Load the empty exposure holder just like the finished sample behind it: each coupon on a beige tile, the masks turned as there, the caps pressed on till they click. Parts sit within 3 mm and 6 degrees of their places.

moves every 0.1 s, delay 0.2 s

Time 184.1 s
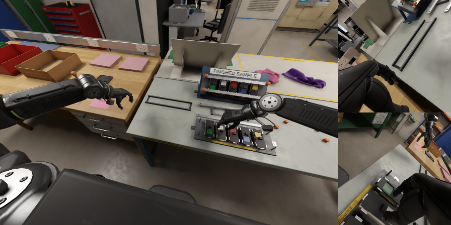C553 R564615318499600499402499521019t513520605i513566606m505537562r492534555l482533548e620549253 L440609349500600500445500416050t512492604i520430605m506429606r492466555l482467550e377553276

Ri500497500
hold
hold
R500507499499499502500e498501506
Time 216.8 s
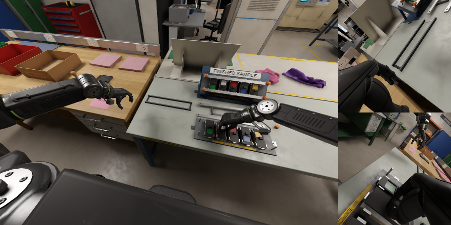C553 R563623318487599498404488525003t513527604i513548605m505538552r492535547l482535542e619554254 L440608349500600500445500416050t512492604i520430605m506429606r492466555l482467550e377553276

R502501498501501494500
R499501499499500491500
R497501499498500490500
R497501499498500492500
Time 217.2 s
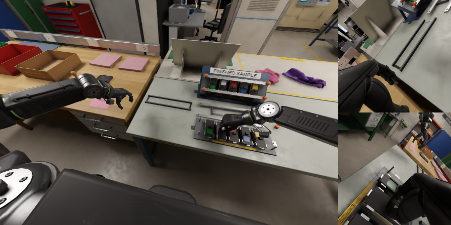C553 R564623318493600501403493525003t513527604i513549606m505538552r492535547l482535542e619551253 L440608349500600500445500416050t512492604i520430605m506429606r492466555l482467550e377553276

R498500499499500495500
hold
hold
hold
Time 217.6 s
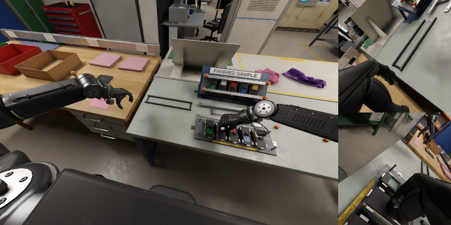C553 R564623318499600500403499525003t513527604i513549605m505538552r492535547l482535542e619549255 L440608349500600500445500416050t512492604i520430605m506429606r492466555l482467550e377553276

hold
Rt501507498i501492497 L509500501500499500500t500494501i500505500m500506500
Rt500501500i500499500 L521501503500498500500i500510500m500511500
Rt500499500i500501500 L540503507500496500500t500495500i500505500m500506499
Rt500499500i500502500 L557505510500494500500t500496500i500506500m500506500
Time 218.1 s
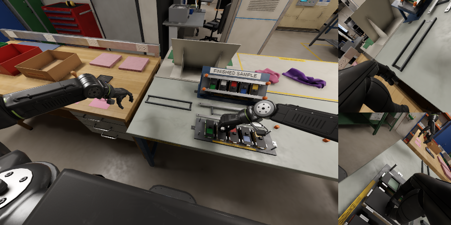C553 R564623318500600500403500525005t513526604i513549605m505538552r492535547l482535542e619549255 L443609350500600500446500416041t512488605i520435606m506435606r492466555l482467550e378553278

Rt500498500i499503500 L571506513500492500500t500496500m500502500
Rt500498500i499503500 L581507515501491500500t500496500m500502500
Rt500494500i499509500m500499504r500500502l500499503 L586507516501491500500t500498499i500502499m500502499e559524559
R500498499t500496500i499510500m500499503r500499503 L588507516501491500500t501491498i500504499m500505498r500500499l501500499e568521557
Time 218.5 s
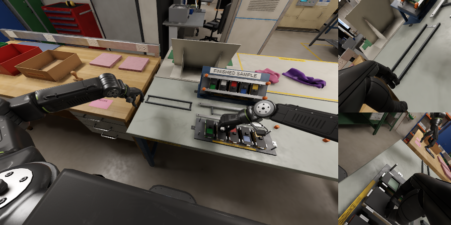C553 R563623318500600500403500525008t512524604i513551605m505538552r492535547l482535542e618549255 L462611354500600499452499412031t512484605i520440606m506440606r492466555l482467550e388560293

R501492499t500498500i499510500m500499506r500498507l500498505 L588506516501491500500t500498500i500499500m499500500r500501500l501500500
R503485500500502500500m500500504r500499505l500499502 L589506515501491500500m500499501
R512481505500508500500i500499500m500500503l500500501 L589506515502491500500r500500501
R523481511500516500500m500500502r500500502l501500503 L589507515502490500500
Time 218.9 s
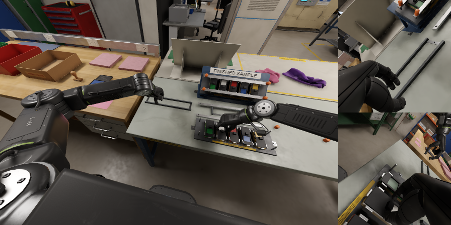C553 R564622318500600500403500525016t512520604i512561605m505537558r492534553l482533547e618548254 L489613359500600499461499408026t513480604i520441605m505441605r492467555l482467550e410567309

R537482518500525500500m500500502l501500501 L588507515502490500500t500501500e593508522
R547483524500532500500i500498500l500500501 L587508515501490500500
R552485526500534500500m500500502l500500501e504490489 L583507514501491500500
R550486525501533500500m500500502 L577507513501492500500
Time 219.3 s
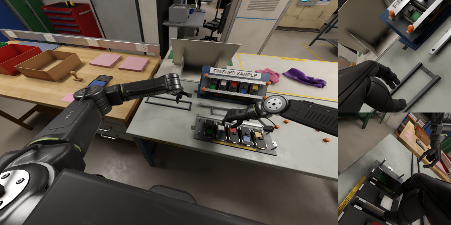C553 R573616323500600499411500546015t512521604i512559605m505537560r492534555l482533548e620546250 L517616365500600499472499404028t513481604i520440605m506441606r492466556l482467550e438570318

R541489520501528500500r500500501 L561507510502494500500
R530491515501521499500l500500501 L544507507502496499500
R517494509500513499500 L525504504502497499500
L511502502
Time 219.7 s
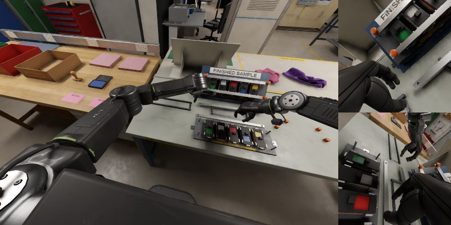C553 R586613330499600500429500570014t512521604i512559605m505536562r492534555l482533549e621543247 L537618368499600499479499402028t512481604i520440605m506441606r492466556l482467550e459570317

hold
L499500500500500500500
L499500499
hold
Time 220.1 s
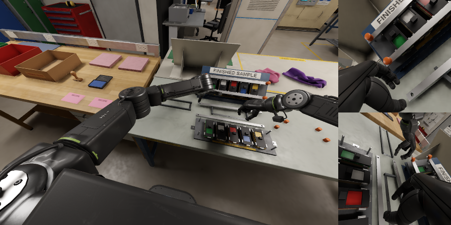C553 R589612332500600500435500576014t512521604i512558605m505536562r492534556l482533550e621543247 L542619369500600500480500402028t512481604i520440605m506441606r492466556l482467550e467570315

hold
R499499499
hold
L498499500
R498498499
hold
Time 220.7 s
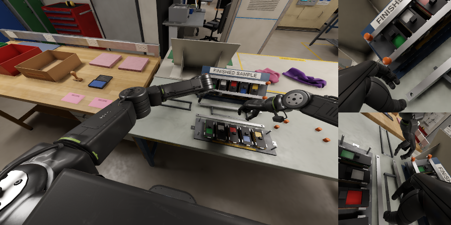C553 R590612332500600500435500576014t512521604i512558605m505536562r492534556l482533550e621543247 L542619370500600500480500402028t512481604i520440605m506441606r492466556l482467550e467570315

hold
R498499499
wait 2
Rt500499500i500501500m500500501
Rt500493501i500509501m499501510
Rt500482501i504520501m498511528
Rt500474500i504523500m499536540
Rt501476498i506520498m499546532
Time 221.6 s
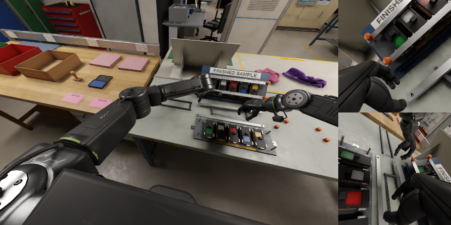C553 R589612332500600500435500576021t512517605i512564606m505536568r492534556l482533550e621542247 L542619370500600500480500402028t512481604i520440605m506441606r492466556l482467550e467570315

Ri505512497m502541514
Rm502524502
hold
hold
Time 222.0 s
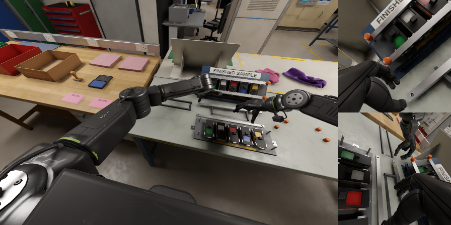C553 R589612332500600500435500576078t513492604i518587605m504579606r492534556l482533550e621542247 L542619370500600500480500402028t512481604i520440605m506441606r492466556l482467550e467570315

R505500502500504500500t500505501i500490501m500493500
R513501506500509500500t500511501i500484502m500488500
R527503512500517500500t500513501i500484501m500489500
R539505517501524500500t500512500i500487500m500489500
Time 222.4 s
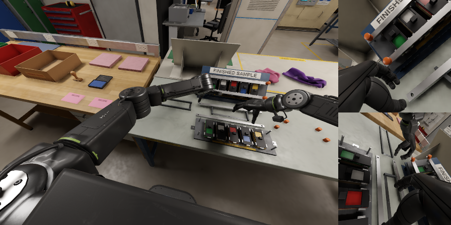C553 R590612332500600500436500577079t513493604i520583605m505585606r492534556l482533550e621543247 L542619370500600500480500402028t512481604i520440605m506441606r492466556l482467550e467570315

R550506522501530500500t499511500i500489500m500488500
R556507525501534499500t499512500i500489500m500488500
R560508527500537499500t500512500i500495500m500488500
R561508528501538499500t500509500i500496500m500495500e492508520
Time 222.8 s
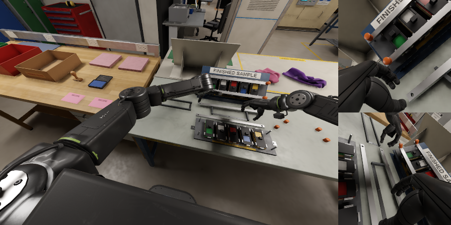C553 R603614338499600500458500591047t513508605i520566605m505570606r492534556l482533550e620543249 L542619370500600500480500402028t512481604i520440605m506441606r492466556l482467550e467570315

R559508527501537499500t500503500m500495500
R554508525501534499500t500499500i500499500m500499500
R543507520501527499500t501505499i500496499m500495499r500500499l500500499
R531506514501520499500t500502500i500499500m500499500r499500500l500499500
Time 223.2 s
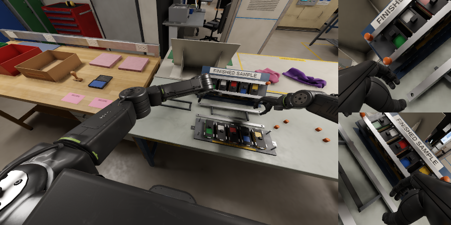C553 R620617345499600500492500600031t512517605i520561605m505562606r492534556l482533550e619545253 L542619370500600500480500402028t512481604i520440605m506441606r492466556l482467550e467570315

R518504508501512498500t500507499i500497500m500496499r500500499 L498499499
R509502504t500499500i500501500m500503500r500500501
R503501503500503499500t500499500i500501500m500504500r500500501
Rm500505501r500500501
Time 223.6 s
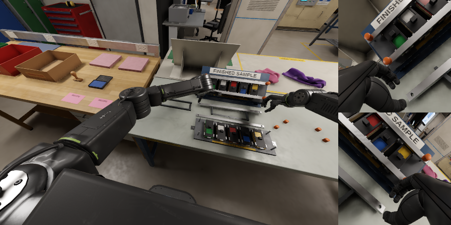C553 R632619351499600501518500598023t513521604i520558605m505556605r492534555l482532550e615548260 L542619370500600500480500402028t512481604i520440605m506441606r492466556l482467550e467570315

hold
Rr500500499
R497499498i500501500 L499500498
R492505498 L504506496
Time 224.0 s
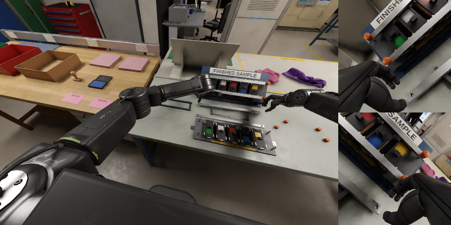C553 R633620352500600501520500598028t513519604i520559605m505561605r492534556l482532550e615547260 L542619370500600500480500402028t512481604i520440605m506441606r492466556l482467550e467570315

R488511498499499499500e498508503 L508513494e508503495
R486517498 L510518494e515506493
R487520500 L508520496e515505493
R490518500m501500500 L505518497e513502494
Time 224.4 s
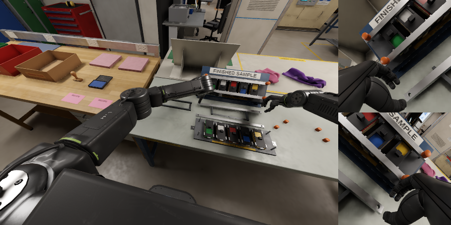C553 R631621351500600500520500598028t513519604i520560605m505561605r492534555l482532550e615548261 L543622369500600500480500402028t512481604i520440605m506441606r492466556l482467550e469571314

R494514500 L502514498e509500496
R497508499m500499500 Le506499498
hold
R498500498 L499500499
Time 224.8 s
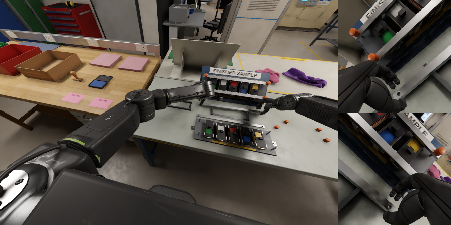C553 R629627351500600499519500598028t513519604i520560605m506561605r492534555l482532550e614551262 L546627368500600500480500402028t512481604i520440605m506441606r492466556l482467550e472572313

hold
hold
hold
hold
hold
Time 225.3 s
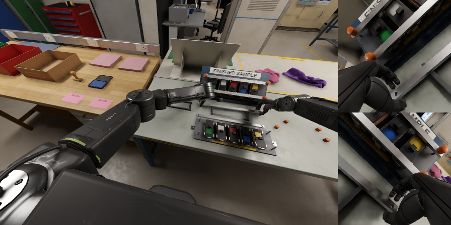C553 R629628351500600500519500598028t513519604i520560605m505560605r492534555l482532550e614551262 L546628368500600500480500402028t512481604i520440605m506441606r492466556l482467550e472572313

hold
R498498498
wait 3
Rt500502500i500498500m500497500 L498499499t500497500i500503500m500504500
R498499499t500505500i500496500m500495500 L497499499t500495500i500505500m500506500
Ri500496500m500495500 Lt500495500i500505500m500506500
Rt500504500i500495500m500494500 Lt500495500i500505500m500506500
Rt500504500i500495500m500494500 Lt500496500i500505500m500506500
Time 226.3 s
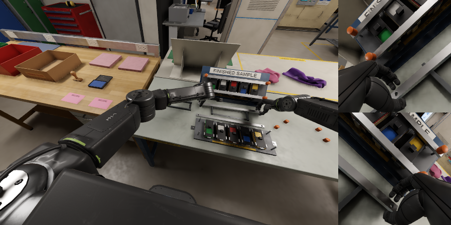C553 R629628351500600500519500598022t513522604i520557605m505557605r492534555l482532550e614551262 L546628368500600500480500402021t513478604i520443605m506445606r492466556l482467550e472572313

Ri500495500m500494500 Lt500496500i500505500m500506500
Rt500504500i500495500m500494500 Lt500501500i500505500m500501499
Rt500499500i500495500m500500499 Li500506500
Rt500504499i500499499m500497498 Lt500494498i500502499m499505498
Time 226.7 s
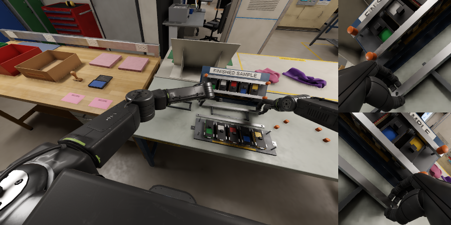C553 R629628351500600500519500598014t513525605i520552605m505551606r492534555l482532550e614551262 L545628368500600500480500402013t513475605i520449606m506450607r492466556l482467550e472572313

R498497498t501513496i499496498m499494497r500500499l501501499 L499498498t501484496i499504498m499509497r500500498l500500498
R498490498t502521493i498493497m499490496r500500497l501500498 L499491498t502477493i498507497m499511496
R497481495t502522492i498491497m499489496 L498482495t503476492i498509497m500511495r500500497
R494474481m500489495l501500498e514489475 L495474483t502478492i498510496m500512494l500500498
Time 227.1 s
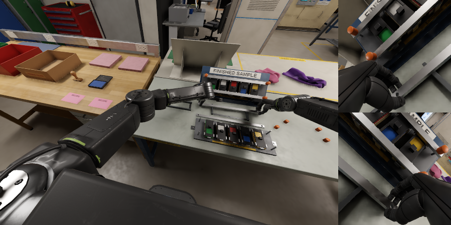C553 R629628351500600499519500598012t513526604i520550605m505550605r492534555l482533549e614550262 L545628368500600500480500402012t512475605i520450605m505451606r492466555l482467549e472571313

R491470464500501500500r500500498l501500498 L492471467m499513494r500500498e477486511
R488475448501502501500r500500498 L489475452500501499500r500500498l501500498e473478514
R485482437r500500498l500500498e525497435 L487482442500502500500r500500498l501500498e476470514
R484490433500502501500 L486490437e481466511
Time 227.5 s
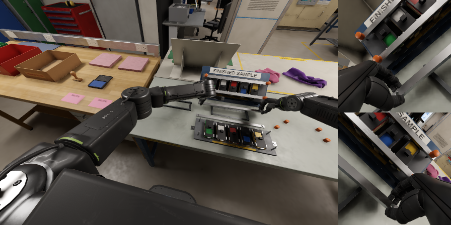C553 R627620345501600500520500598011t512527604i519550605m506550606r492533552l483533547e620546250 L544620362500600500480500402011t512474605i520451605m506451606r492466552l482467547e465567316

R485494435r500500498l500500498 L486496439499502501500t503478492r500500498l500500498e490463508
R487495445 L487498448e497466505
R489497458500501501500e504507459 L489500460e501471503
R492498474r500501499l500501499 L492500475i499509497r500499498l500499499e502481501
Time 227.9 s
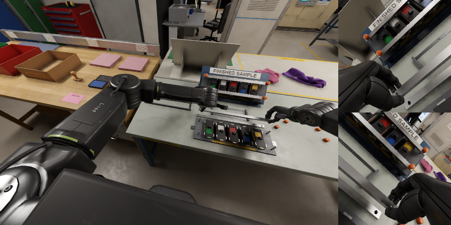C553 R624618328500600500522499598011t512527604i519550605m506550606r492533550l483533545e624546235 L542617346501600502478502402010t512474605i520451605m505451606r492467550l483467545e460560319

R495499486e501505488 Le501489501
R497499494499500500500
Rr499501499l500501499
Lm500513493r499499499l500499499
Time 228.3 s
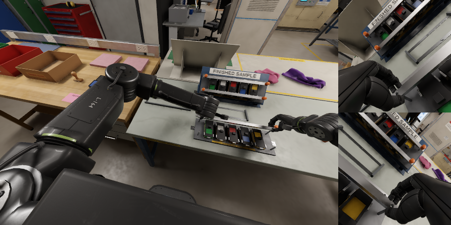C553 R622617317500600501523499597011t512527604i519550605m506550606r492534549l482533544e626548224 L539618336500600501478501403011t512474605i520451605m505451606r492466548l482466544e460553320

hold
hold
Rm498489495r500501499l500501500
R499501500 L499501499
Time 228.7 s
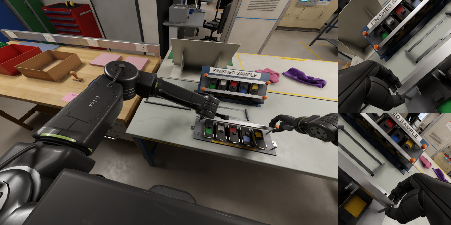C553 R621617317500600500523500597011t512527604i519550605m506550606r491535548l482534543e626548223 L539617336500600500478500403010t513474605i520451605m508451606r491465547l482465543e460551320

R499505500 L500504500e504499499
R499507500 L500506500e506496499
R499507499 L500507500e505494499
R499506499 L499506500e506496499
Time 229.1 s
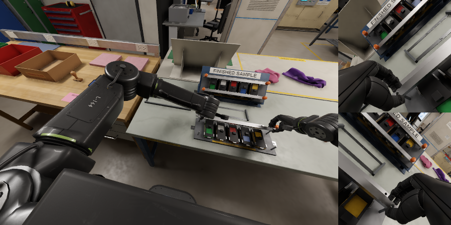C553 R622618317500600500523500597011t512527604i519550605m504550606r491536547l482535543e626548224 L539618336500600500478500403010t513474605i520451605m508451606r491465547l482465543e461552320

R498505499 L499505500
R498504499
L499502499
hold
